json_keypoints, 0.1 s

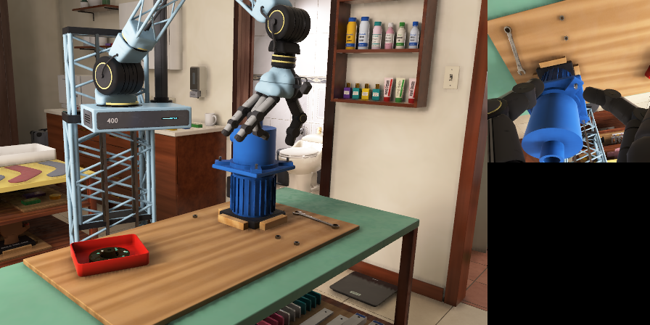R 765 198 1070, -7 -5 -100, 3 -100 4, 55, tips 0 -49 175, 30 124 157, 0 30 160, -30 124 157. Base. Camera 1687 -441 1240, -84 50 -21, 51 86 2
{"arm": {"points": [772.9, 204.0, 1189.7, 763.6, 236.1, 1068.4, 765.7, 160.8, 1071.7], "thumb": [0.0, -49.0, 174.8], "index": [30.3, 124.4, 157.1], "middle": [0.0, 29.8, 160.3], "ring": [-30.3, 124.5, 156.7]}, "base": [0.0, 0.0, 0.000]}

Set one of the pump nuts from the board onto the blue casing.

{"arm": {"points": [784.9, 204.4, 1172.4, 775.9, 229.7, 1051.4, 775.0, 168.1, 1054.4], "thumb": [0.0, -38.0, 159.8], "index": [30.3, 124.3, 157.3], "middle": [0.0, 24.8, 160.3], "ring": [-30.3, 124.4, 157.3]}}
